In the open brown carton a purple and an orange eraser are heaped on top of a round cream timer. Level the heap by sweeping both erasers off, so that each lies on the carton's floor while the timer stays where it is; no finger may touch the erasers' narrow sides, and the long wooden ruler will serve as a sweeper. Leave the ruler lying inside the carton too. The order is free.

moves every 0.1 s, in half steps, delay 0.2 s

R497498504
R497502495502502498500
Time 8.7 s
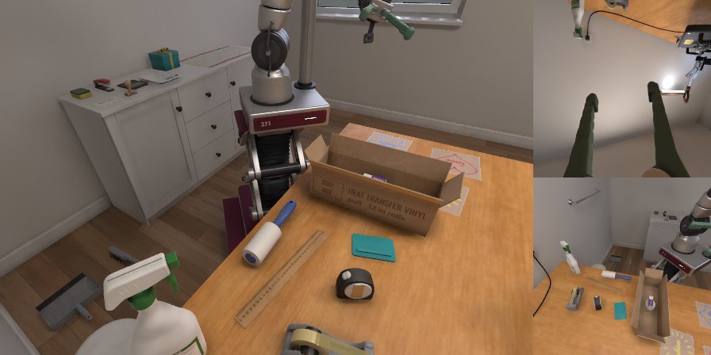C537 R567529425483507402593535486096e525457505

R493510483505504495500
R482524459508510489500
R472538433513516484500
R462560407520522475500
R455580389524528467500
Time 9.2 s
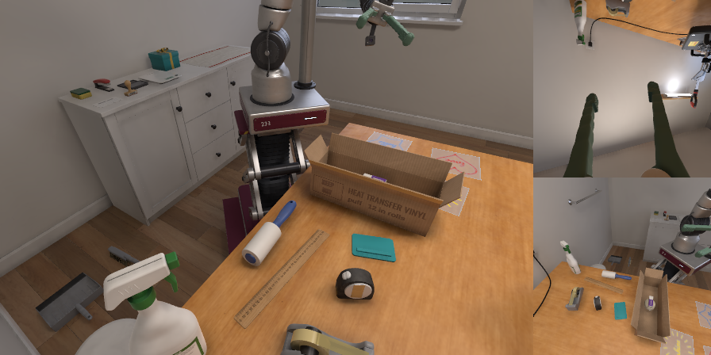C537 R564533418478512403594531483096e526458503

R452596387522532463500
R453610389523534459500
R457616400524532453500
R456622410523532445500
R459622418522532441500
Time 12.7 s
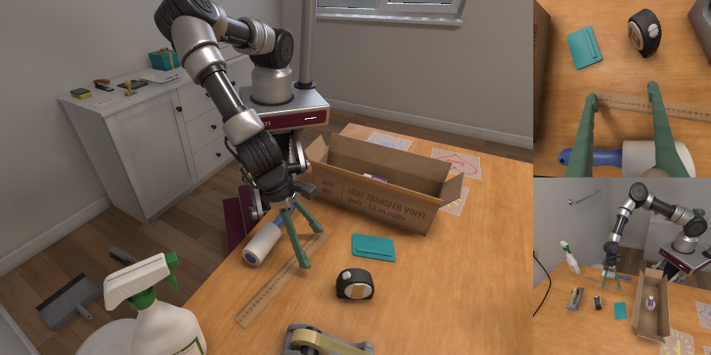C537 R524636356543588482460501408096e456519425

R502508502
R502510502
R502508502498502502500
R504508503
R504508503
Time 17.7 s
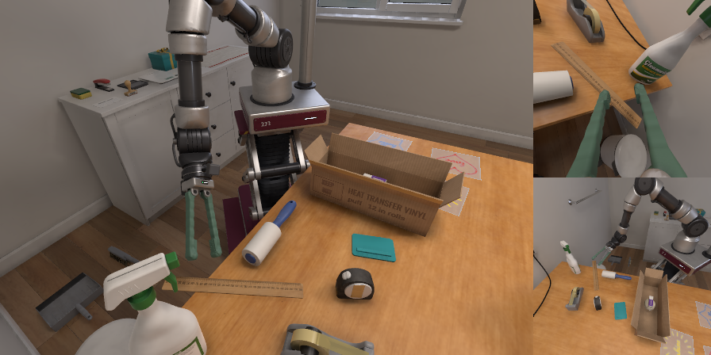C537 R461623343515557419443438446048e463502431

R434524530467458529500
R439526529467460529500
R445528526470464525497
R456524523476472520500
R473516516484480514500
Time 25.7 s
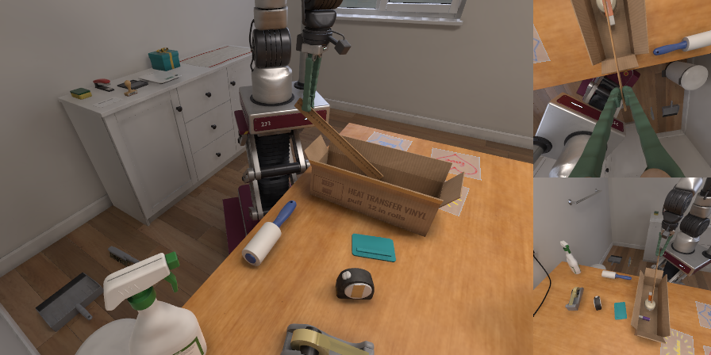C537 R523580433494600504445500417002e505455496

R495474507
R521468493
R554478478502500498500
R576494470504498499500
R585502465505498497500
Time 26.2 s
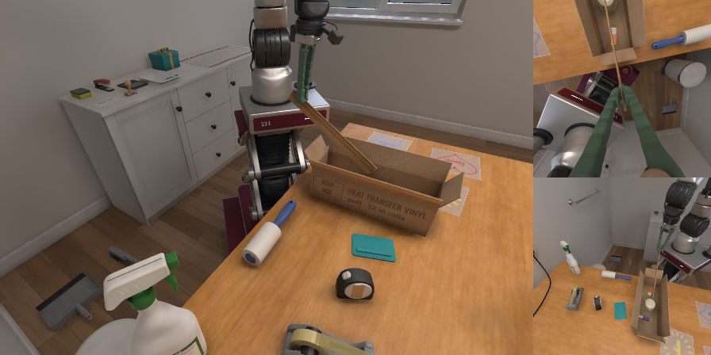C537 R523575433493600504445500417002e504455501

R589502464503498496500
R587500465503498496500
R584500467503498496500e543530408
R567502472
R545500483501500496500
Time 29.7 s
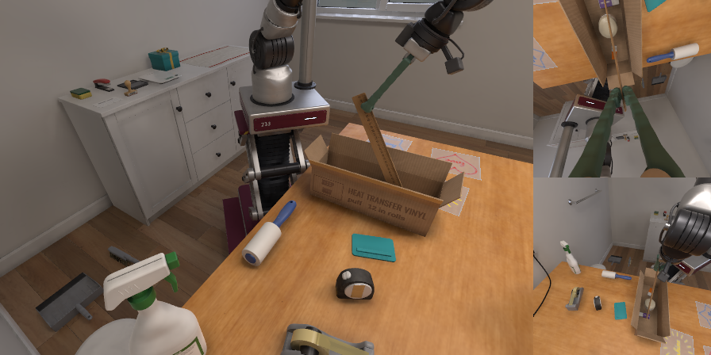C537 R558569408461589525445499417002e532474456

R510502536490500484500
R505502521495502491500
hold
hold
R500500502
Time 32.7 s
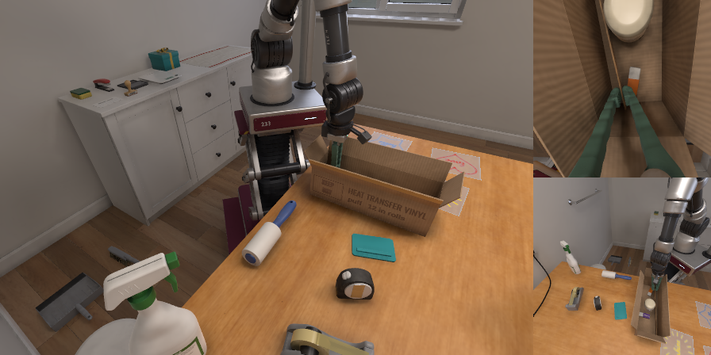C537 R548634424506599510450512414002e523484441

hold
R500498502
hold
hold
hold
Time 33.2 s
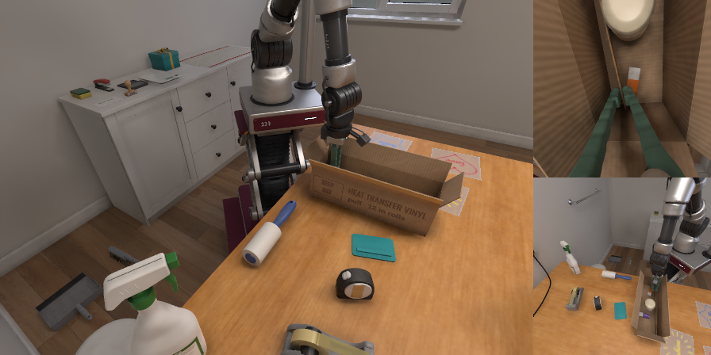C537 R548635424506599510451512414002e524485439

R499498504500500500510
R499498504500500500506
hold
hold
R500500502
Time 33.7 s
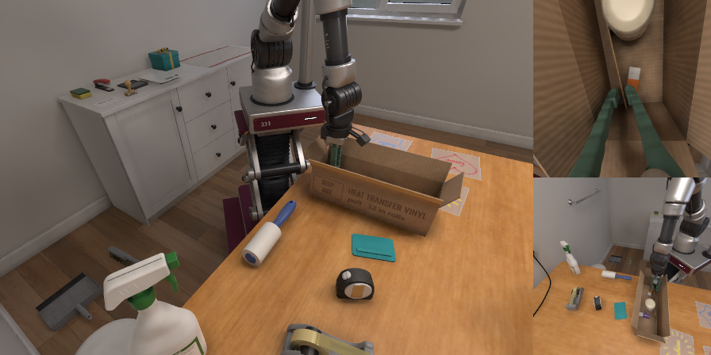C537 R548635424506599510451512414012e524485439

R498502500
R498496500
R498480500
R500462502
R498446502
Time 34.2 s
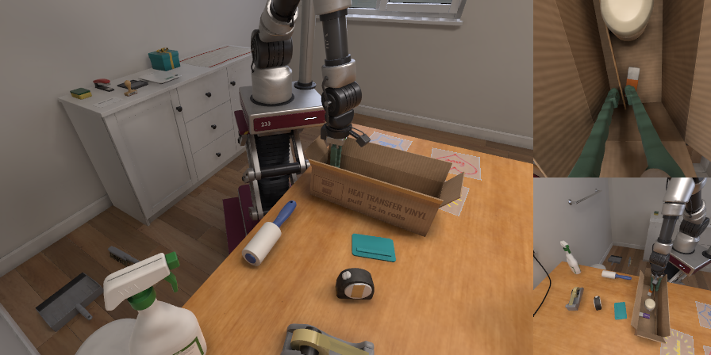C537 R548634423506599511451512414012e524485439

R496432497500500500503
R493416493
R490402488500500500507
R488388484
R488384484495502495521
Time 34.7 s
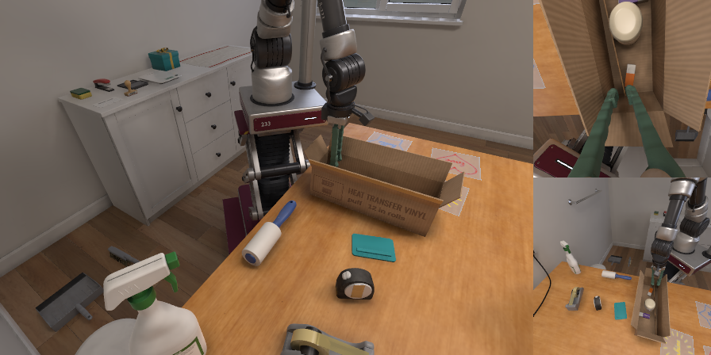C537 R547617422506599510451512414019e517475450

R492394487486504488500
R495410491479506482529
R499426494477508480500
R501438494477508480521
R501448494478508484500
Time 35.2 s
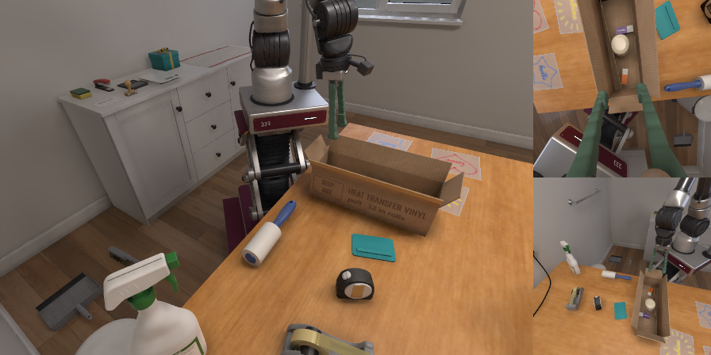C537 R545590418516599497448506414063e506460474

R498462498486504488500
R498482502493502493500
R498494502
hold
R499498504
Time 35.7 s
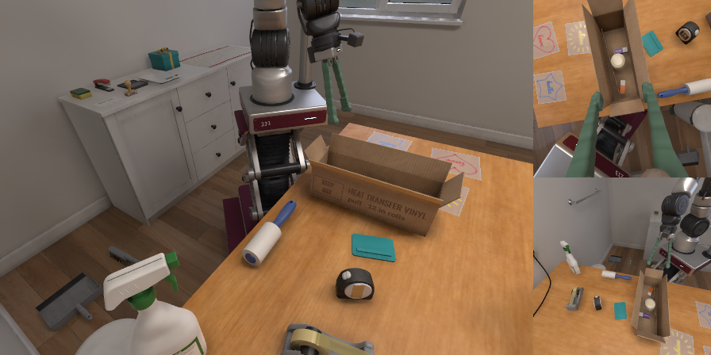C537 R545580416526595483445500417077e503456491

hold
hold
hold
hold
hold
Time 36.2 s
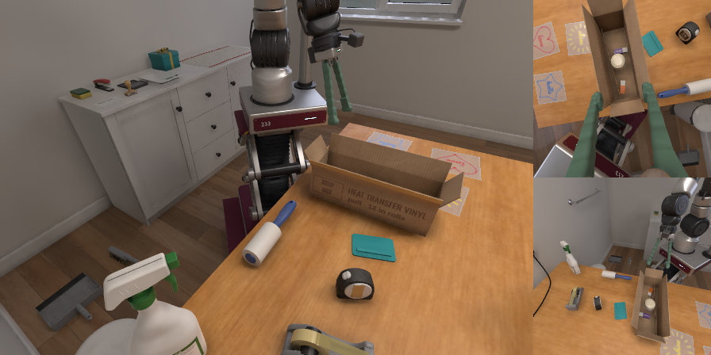C537 R545580416525595483445500417077e503456491

hold
hold
hold
hold
hold
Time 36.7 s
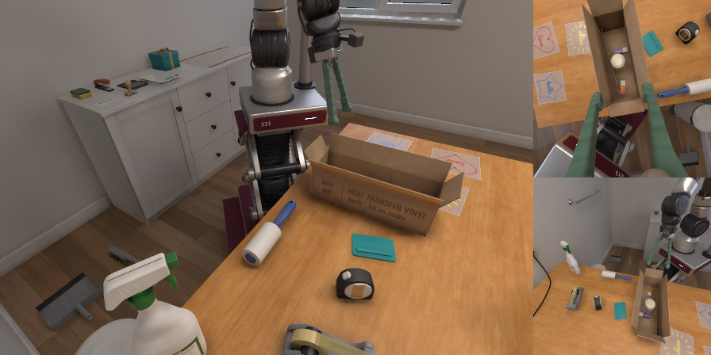C537 R545580416525595483445500417077e503456491

hold
hold
hold
hold
hold
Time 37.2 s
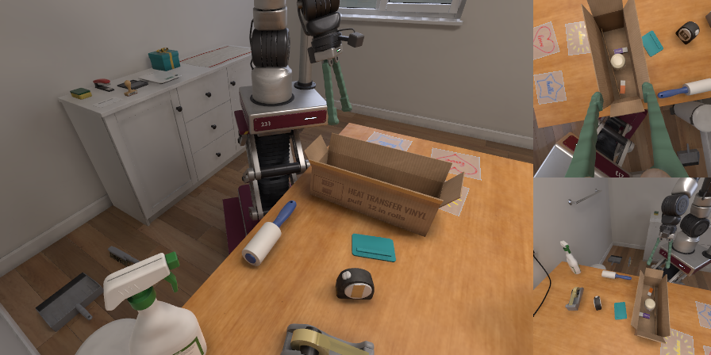C537 R545580416525595483445500417077e503456491

done
